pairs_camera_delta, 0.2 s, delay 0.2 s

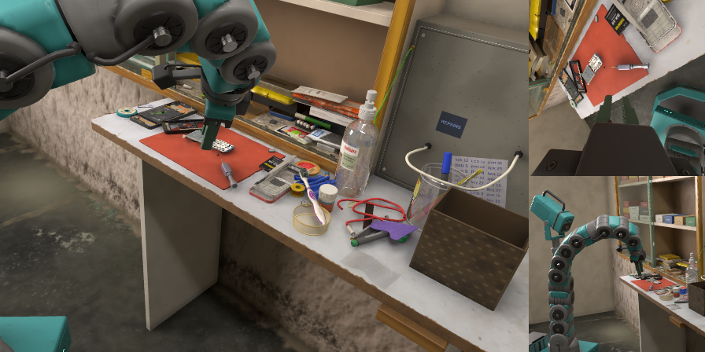R -95 -65 707, -27 41 87, 1 90 -43, 16. Camera 415, 11 -85 -52

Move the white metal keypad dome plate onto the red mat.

position x=+7 y=-23 z=+65 rotation rx=-4.6 ry=-4.8 rz=-26.4
